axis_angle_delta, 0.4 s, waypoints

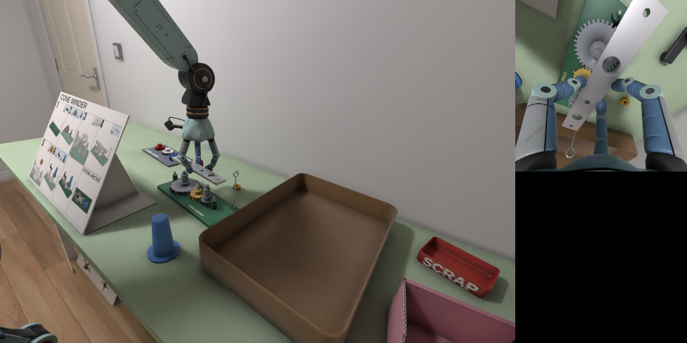R 495 -199 102, 0 0 -100, 97 -24 0, 38, tips 0 -32 147, 21 13 145, -21 13 145. Base. Camera -2 -637 403, 81 39 -43, 47 -88 8

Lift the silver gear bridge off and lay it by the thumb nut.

position: 7.7 -3.1 -2.1; rotation: 0.22 0.85 -0.48 0.1; gripper: 2.3; thumb: 0.0 1.2 -0.4; index: -0.1 -0.7 -0.1; middle: 0.1 -0.8 -0.1
